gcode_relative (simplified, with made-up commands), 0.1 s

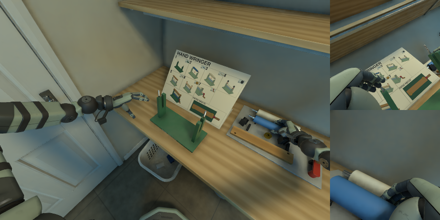R 581 -525 30, 52 28 -81, 78 -55 31, 35, tips 13 15 105, 18 63 105, 3 62 105, -10 60 103. L 522 152 175, 11 -66 -74, -56 57 -60, 81, tips 13 10 103, 18 -89 104, 3 -89 105, -11 -90 102. Base. Camera 133 6 604, 67 6 -74, 9 -100 0

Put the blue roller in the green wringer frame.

T1 G91 G1 X-0.1 Y-0.9 Z9.4 A0.0 B0.0 C0.0 S18.8
